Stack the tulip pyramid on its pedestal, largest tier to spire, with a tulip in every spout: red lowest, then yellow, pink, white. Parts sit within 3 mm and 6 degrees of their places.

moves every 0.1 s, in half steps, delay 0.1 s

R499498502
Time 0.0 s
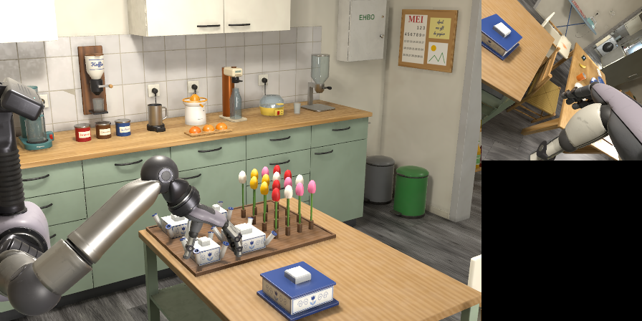C516 R484620505500600500597500525081t513490603i518589604m503590605r489590602e409618467

R499494502
R499480502e500482500
R498460503e500464500
R498442503e500448500
R498434503e501440503
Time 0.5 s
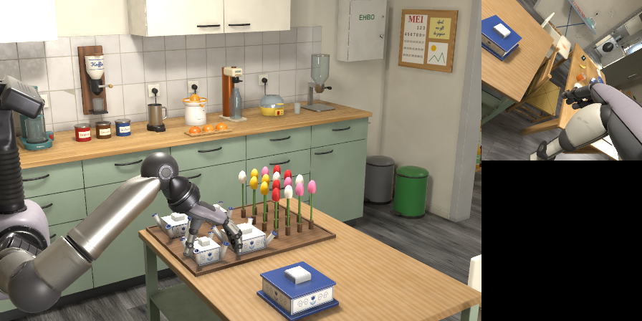C516 R484616505500600500597500525081t513490603i518589604m503590605r489590602e409614468

R499438502e501442503
R499444502e500448500
R499452502e499452497
R499466502e498462496
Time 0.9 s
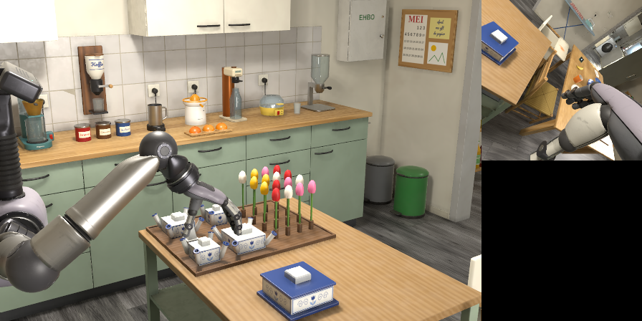C516 R484607505500600500597500525081t513490603i518589604m503590605r489590602e409606468

hold
hold
hold
hold
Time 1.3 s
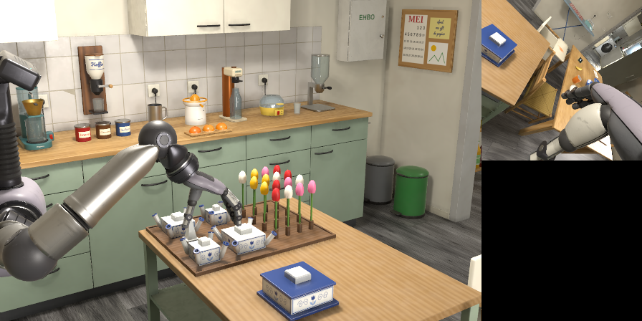C516 R484603505500600500597500525081t513490603i518589604m503590605r489590602e409602468

hold
B501500504
B502500511
B504499519
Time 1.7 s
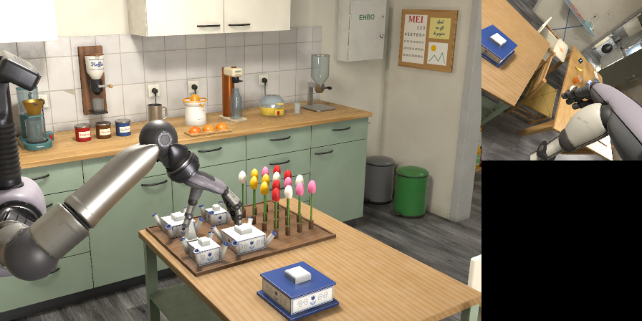C516 R485603507500600500596500526081t513490603i518589604m503590605r489590602e410602469

B506498526
B508498534
B509499541
B510499547
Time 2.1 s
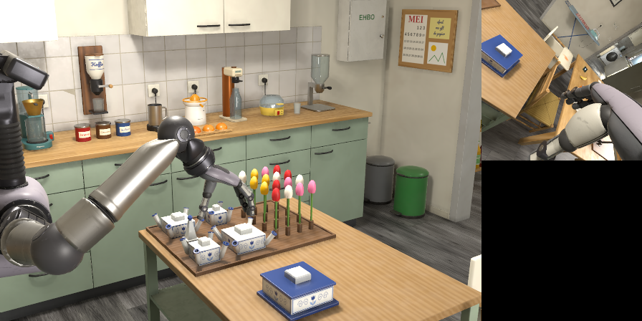C516 R493603521500600500593500536081t513490603i518589604m503590605r489590602e423602475

B512498553
B513497560
B514498565
B515498569
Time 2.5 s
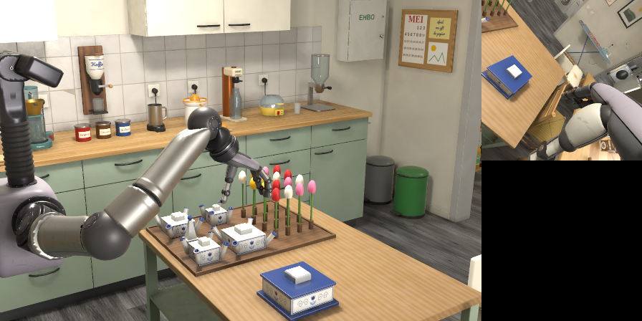C516 R503603548500600500586500552081t513490603i518589604m503590605r489590602e442602491

B516498573
B517497577
B517497579
B518497581
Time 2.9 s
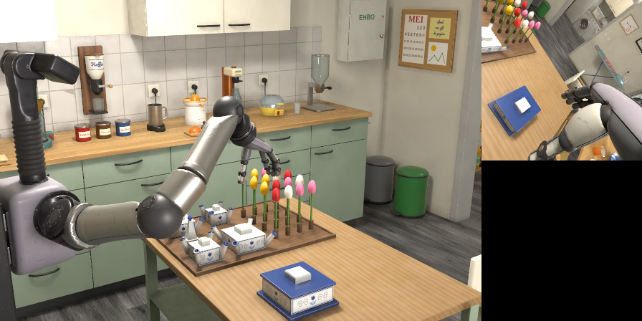C516 R509603585500600500571500570081t513490603i518589604m503590605r489590602e463601515

B518498582
B518498583
B518497583
B518497581
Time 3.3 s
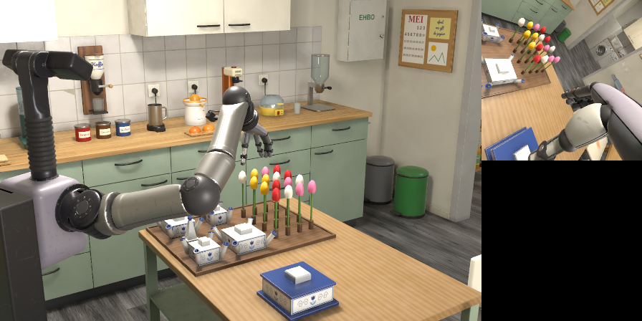C516 R506603626500600500551500586081t513490603i518589604m503590605r489590602e479601547

B518498579
B517498577
B516497574
B515497570
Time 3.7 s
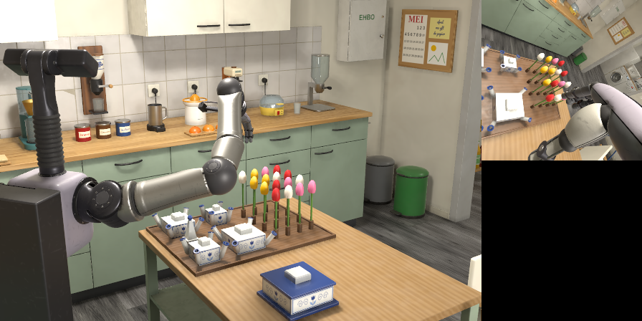C516 R493603663500600500530500595081t513490603i518589604m503590605r489590602e486601579

B514498565
B513498560
B512498554
B510498548
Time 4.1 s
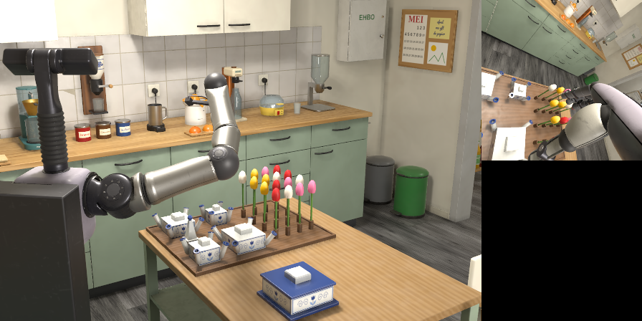C516 R478603688500600500512500599081t513490603i518589604m503590605r489590602e486601605

B509499541
B508499534
B506499527
B504499520
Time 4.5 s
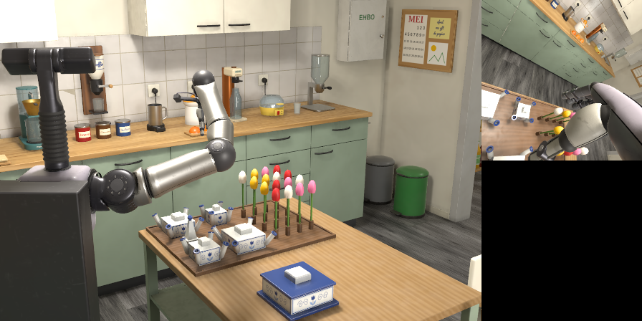C516 R466603702500600500501500600081t513490603i518589604m503590605r489590602e483602619

B502499512
hold
hold
hold
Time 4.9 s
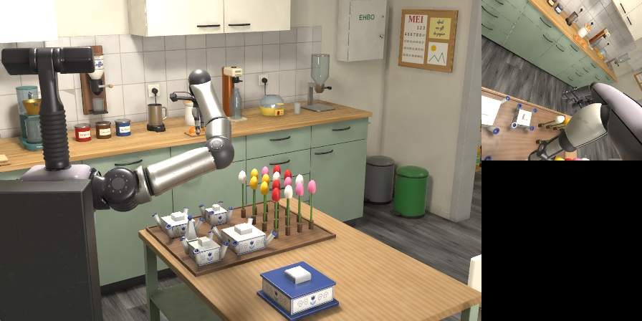C516 R464603704500600500499500600081t513490603i518589604m503590605r489590602e483602622

hold
hold
hold
Rr500498500
Ri501500500m501500500r500479500
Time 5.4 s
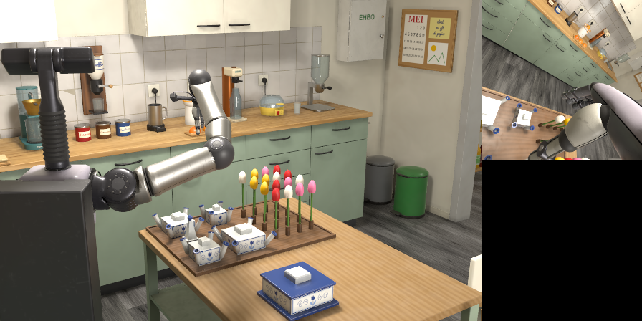C516 R464603704500600500499500600081t513490603i518589604m503590605r489590602e483602622

Ri502500500r501453487
Rm502500500r502449465
Rr502466454
Rr501489468
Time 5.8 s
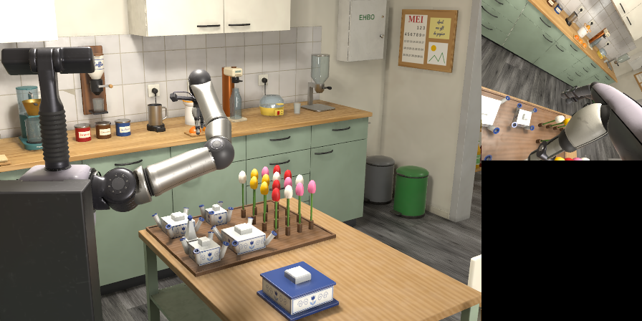C516 R464603704500600500499500600081t513490603i520589604m505590605r491539581e483602622

Rr501498485
Rr500500495
hold
R496502502
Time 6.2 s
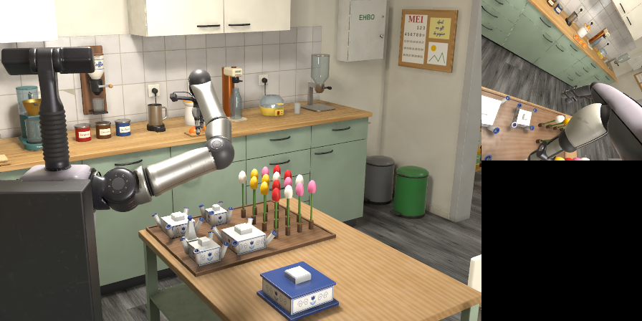C516 R464603704500600500499500600081t513489603i520589604m505590605r492534556e483602622

R491510511498504499500
R485520521498508499500
R476534532497514498500e493488512
R470550543497518498500e489482514
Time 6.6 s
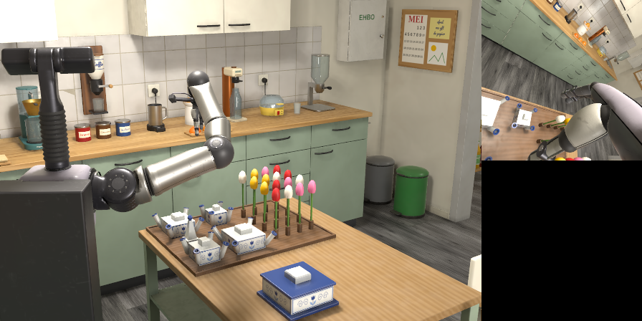C516 R463606707500600499502501600081t513489603i520589604m505590605r491534555e482601624

R465566551497522498500e486478520
R465580556497524498500e483478525
R466596557498528496500e479474527
R470612554499530495500e475470530
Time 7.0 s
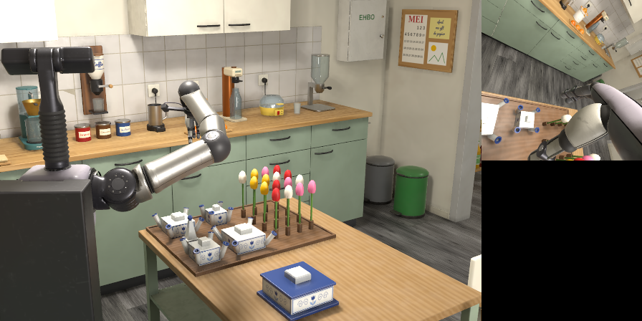C516 R457618716501600496516504599081t513489603i520589604m505590605r491534555e479597627

R479624548499532495500e474468529
R489634538501534494500e471466529
R503640523503534495500e468464527
R518644508503534495500e466464526
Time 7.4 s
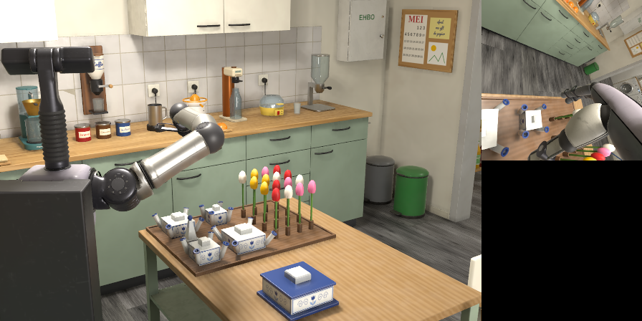C516 R455640723504600495534503594081t513489603i520589604m505590605r491534555e475591633

R537640492504534498500e463462522
R555632474504536498500e462462521
R572620457504536498500e462460517
R586604442503536499500e461460514
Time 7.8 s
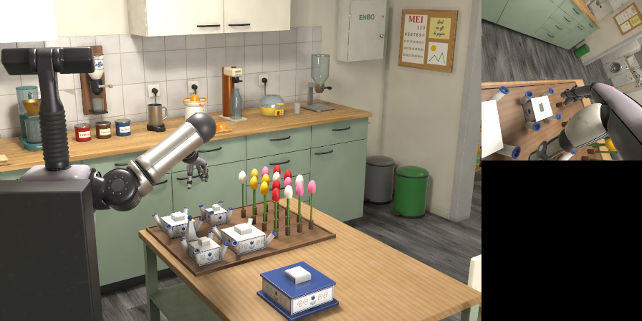C516 R461660721505600496550501587081t513489603i520589604m505590605r491534555e470587636

R596586429502536501500e461460512
R601566420503538502500e460462509
R603546412503538502500e461464507
R601528411503538502500e463468504
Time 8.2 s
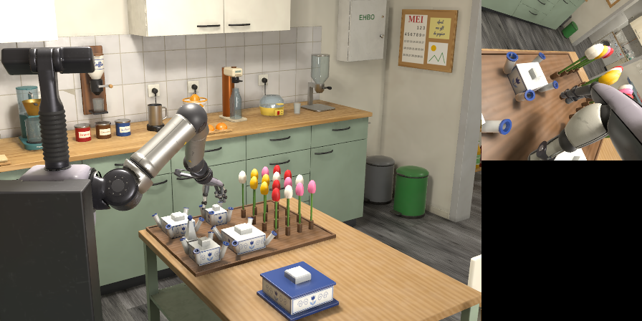C516 R479675708503600497568500573081t513489603i520589604m505590605r491534555e462579638

R594514412503536502500e466470503
R584502417503534502500e468474502
R573494425503530502500e471478502
R559490435502526501500e476482502
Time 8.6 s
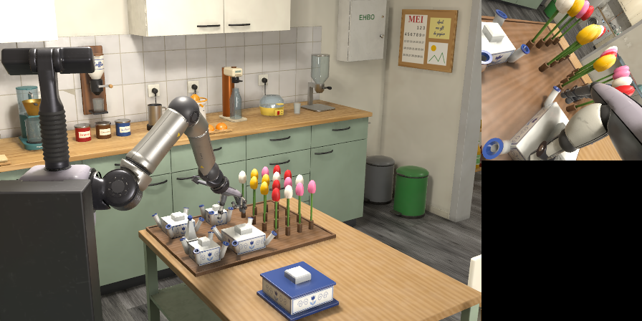C516 R494677695501600499581500559081t513489603i520589604m505590605r491534555e457574638

R545488448502520501500e480486502
R530490465502514501500
R517494480
R506496490500504500500
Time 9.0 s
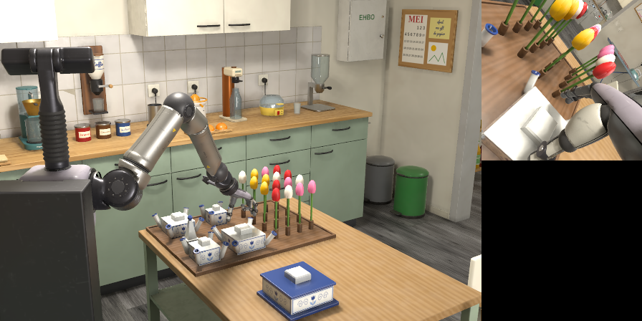C516 R500675688500600500586500551081t513489603i520589604m505590605r491534555e455572638

hold
hold
hold
hold
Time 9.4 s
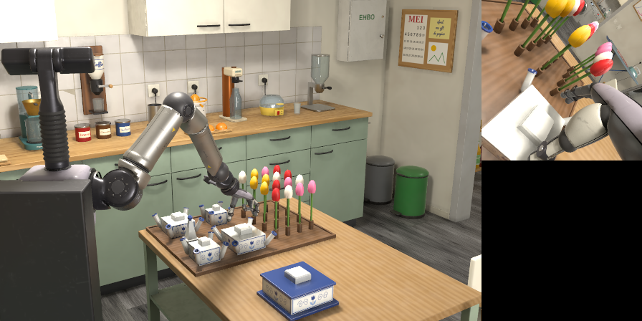C516 R500675688500600500586500550081t513489603i520589604m505590605r491534555e455572638

hold
hold
R497498498
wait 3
R498510499t500504501i500494501m500496500
R500520500i500492501m500495500
R502528501t500504501m500495500
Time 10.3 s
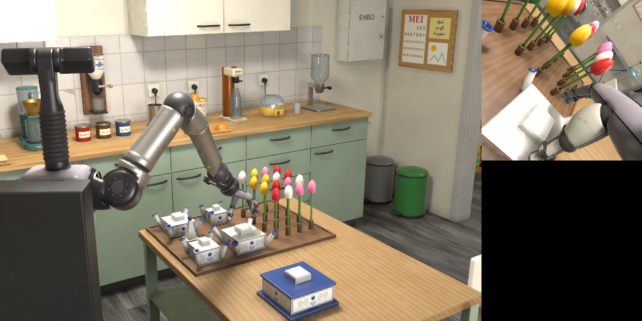C516 R500676688500600500587500550081t513491604i520586605m505588605r491534555e455572637

R503530499t500507500i500495500m500495500
R503530499501502498500t500506500i500495500m500495500
R501528498t500505500i500495500m500495500
R500526500t500505500i500495500m500495500
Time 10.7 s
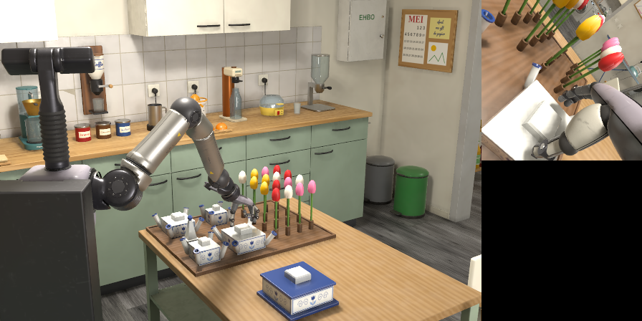C516 R501682688500600500587500550067t513499604i520577605m505581605r491534555e461577637

R500524500500500500500t500506500i500495500m500495500
R498522499i500495500m500495500
R498520499t500505500i500495500m500495500
R498516499t500505500i500495500m500495500
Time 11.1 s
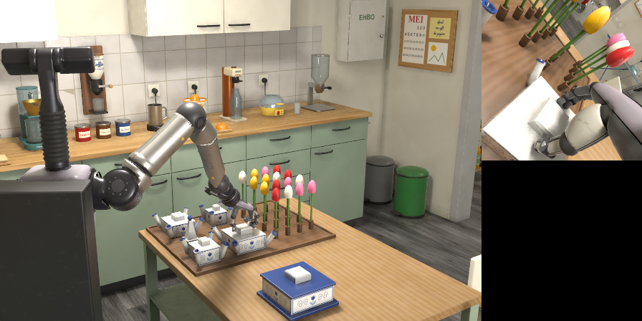C516 R501685688500600500587500550057t513504604i520572605m505576605r491534555e463579637

R498512499t500505500i500495500m500495500
Rt500505500i500495500m500495500
Rt500505500i500495500m500495500
Rt500505500i501500500m500495500
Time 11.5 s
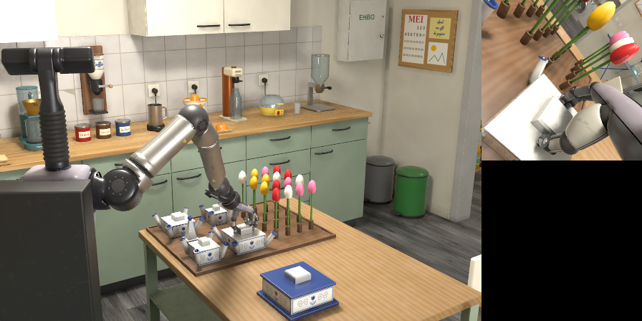C516 R501687688500600500587500550046t513510604i520567605m505570605r491534555e465581637

Ri500501500m500495500
Rt500499500m500495500
Rt500505500i500496500m500498500
Rt501516498i499491499m500493499r500500498
Rt502527494i499486498m500488497
Rt502529492i499486497m500486496r500500497
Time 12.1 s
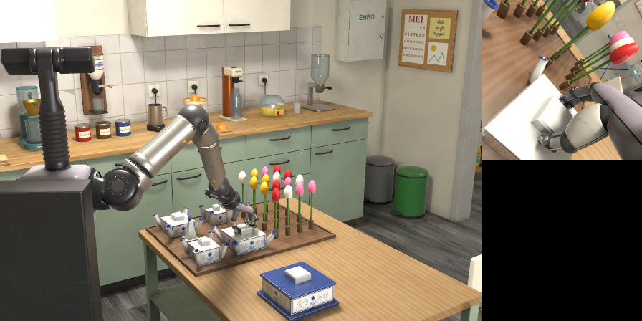C516 R501687688500600500587500550042t513513605i520567605m505567605r491534555e465581637

Rt502529492i499484497m499485496
R497490501r500500498
R497470501m499485496r500500498
R498440499r500500498
R503406495
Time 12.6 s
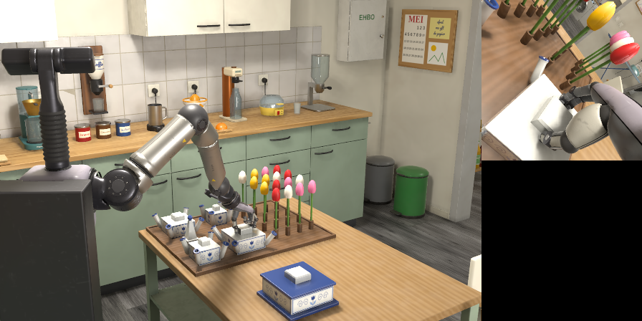C516 R501686688500600500587500550040t513513605i520566605m505566605r491534551e462578637

R507388488498500499500r500500498e389432527
R517392480e347456570
R528400468501500498500e352482577
R542412446r500501498e398490546
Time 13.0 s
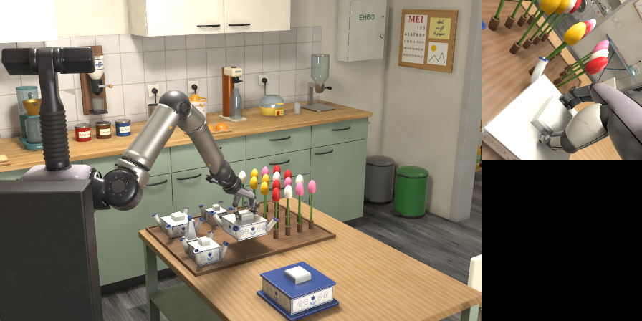C516 R503672686500600499587501549040t513513605i520566605m505566605r491534549e448570641

R553424415503502499500e467480492
R561444381
R566466358500504500500e560464410
R560488347e560478422
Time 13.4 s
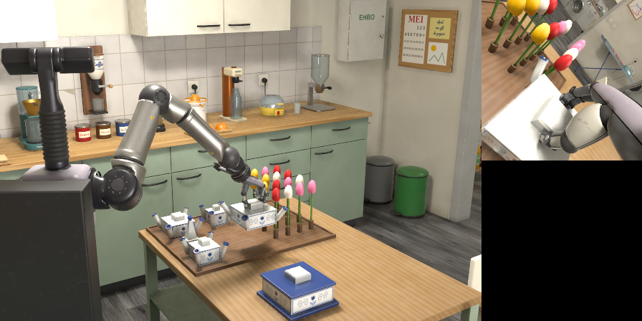C516 R512659672500600500587500549040t513513605i520566605m505566605r491535547e441565639

R555502344e547502463
R551508344r500501499e542518492
R551510344e549530504
R552512342498498499500e562534493
